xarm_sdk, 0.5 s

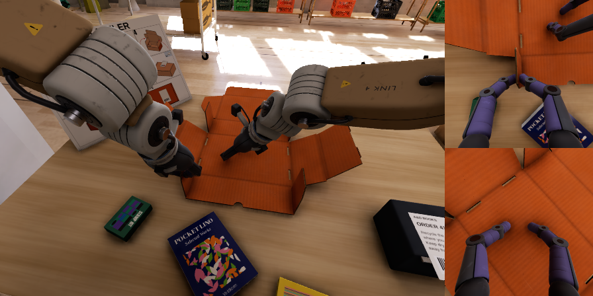R 536 46 19, 37 40 -84, 73 -68 0, 30, tips 0 -23 146, 0 23 147. L 403 147 68, 41 -2 -91, -3 -100 0, 0, tips 0 7 146, 0 -7 146. Base. Head 9 44. Camera 109 13 446, 71 11 -69, 15 -99 0
right.set_servo_cartesian([535.6, 45.6, 18.8, 179.9, -32.8, 47.4])
right.set_gripper_position(202)
right.move_thumb(0.0, -23.1, 146.0)
right.move_index(0.0, 23.5, 146.8)
left.set_servo_cartesian([403.2, 147.5, 67.7, 179.8, -24.1, -1.5])
left.set_gripper_position(0)
left.move_thumb(0.0, 6.9, 145.5)
left.move_index(0.0, -7.3, 146.3)
base.move(0.0, 0.0, 0.0)
head.move(8.7, 43.8)

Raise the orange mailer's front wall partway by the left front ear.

right.set_servo_cartesian([534.5, 44.8, 9.2, 180.1, -32.0, 47.2])
right.set_gripper_position(295)
right.move_thumb(0.0, -27.5, 147.7)
right.move_index(0.0, 33.4, 149.6)
left.set_servo_cartesian([461.6, 145.3, 83.7, 179.7, -24.1, -1.4])
left.move_thumb(0.0, -15.3, 132.1)
left.move_index(0.0, 24.0, 126.1)
base.move(0.0, -0.1, 0.0)
